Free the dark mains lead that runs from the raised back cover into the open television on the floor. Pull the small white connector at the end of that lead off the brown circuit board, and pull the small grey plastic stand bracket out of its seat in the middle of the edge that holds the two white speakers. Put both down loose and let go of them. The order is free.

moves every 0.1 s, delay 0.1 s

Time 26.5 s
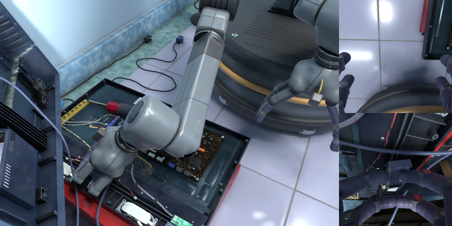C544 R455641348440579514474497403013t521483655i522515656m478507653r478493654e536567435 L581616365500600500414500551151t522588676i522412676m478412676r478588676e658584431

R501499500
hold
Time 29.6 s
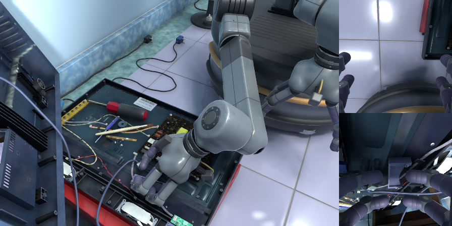C544 R488645344439579504480489403035t522472655i522526656m478524655r478476655e548575445 L581616365500600500414500551151t522588676i522412676m478412676r478588676e658584431

Rr500498501
Rt500494501i500507500m500508501r500492501
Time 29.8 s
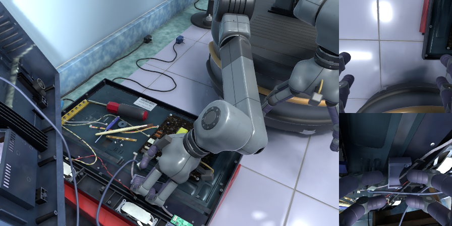C544 R488645344439579504480489403035t522473655i522527656m478526656r478474655e548575445 L581616365500600500414500551151t522588676i522412676m478412676r478588676e658584431

R500494500t500491508i500515513m500515514r500484514
R500485499500500499500t500486517i500517518m500517518r500483518
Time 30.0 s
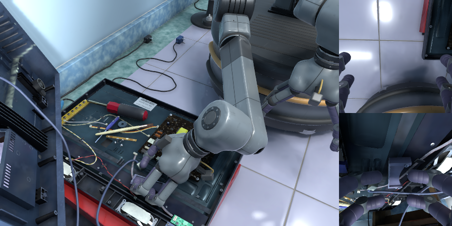C544 R488644344439579504480489403046t522468658i522533660m478533660r478467660e548575445 L581616365500600500414500551151t522588676i522412676m478412676r478588676e658584431

R502474501500500496500t500485518m500512515r500488515
R504466504500500493500t500492510
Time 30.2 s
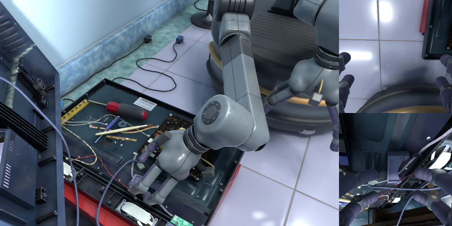C544 R489639344441581504480490403068t522457672i522545673m478544673r478456673e548576446 L581616365500600500414500551151t522588676i522412676m478412676r478588676e658584431

R507462508500499491500
R509463512500499489500
